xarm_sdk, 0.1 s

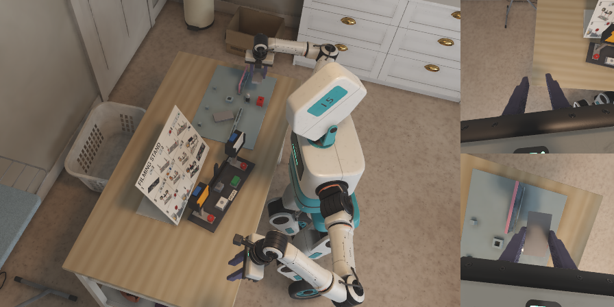R 192 -622 147, -5 -20 -98, -96 27 -1, 49. L 429 428 380, 43 -8 -90, -20 -98 -1, 39. Base. Camera 507 923 1780, -7 -56 -83, -100 10 2
right.set_servo_cartesian([191.8, -621.9, 146.9, -179.6, -11.7, -105.9])
right.set_gripper_position(326)
left.set_servo_cartesian([429.4, 427.9, 380.4, -179.6, -25.7, -11.8])
left.set_gripper_position(256)
base.move(0.0, 0.0, 0.0)

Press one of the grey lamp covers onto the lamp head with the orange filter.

right.set_servo_cartesian([215.1, -573.7, 175.9, -179.9, -11.3, -94.3])
right.set_gripper_position(260)
left.set_servo_cartesian([429.3, 427.8, 380.5, -179.6, -25.7, -11.8])
base.move(-0.2, 0.0, 0.0)
